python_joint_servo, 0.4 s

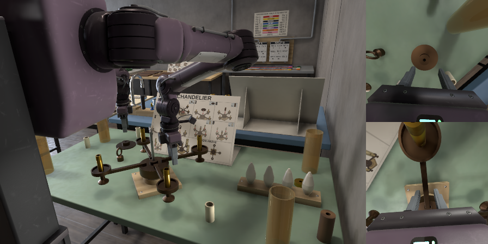R joints 82 35 -112 106 -67 -15 29, 399 -133 865, 1 -2 -100, -75 -66 0, 34. L joints 87 17 -125 46 -60 22 64, 626 235 876, 0 0 -100, 88 47 0, 59. Torso joints 806. Base. Camera -360 -500 1308, 87 36 -33, 37 -93 -5
right.servo_j([1.433, 0.611, -1.946, 1.855, -1.174, -0.255, 0.499])
right.gripper.move(0.034)
left.servo_j([1.516, 0.301, -2.177, 0.797, -1.056, 0.376, 1.109])
left.gripper.move(0.059)
torso.move(0.806)
base.move(0.000, 0.000, 0.000)

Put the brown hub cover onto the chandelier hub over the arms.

right.servo_j([1.492, 0.654, -1.902, 1.936, -1.249, -0.213, 0.554])
left.servo_j([1.501, 0.515, -2.064, 1.018, -0.917, 0.282, 1.147])
